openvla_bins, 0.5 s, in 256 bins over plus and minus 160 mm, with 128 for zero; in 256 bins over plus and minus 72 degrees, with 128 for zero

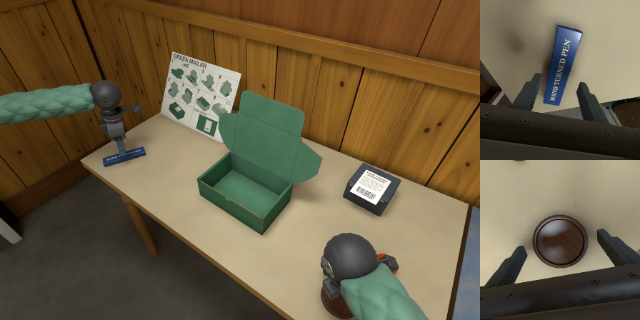R 237 310 635, 21 66 72, 37 63 -68, 110. L -428 -46 997, -6 75 66, 42 62 -67, 56. Base. Camera 697, -2 -73 -69

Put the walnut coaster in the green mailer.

128 134 134 128 128 128 195 128 128 128 128 128 128 129 128 128 128
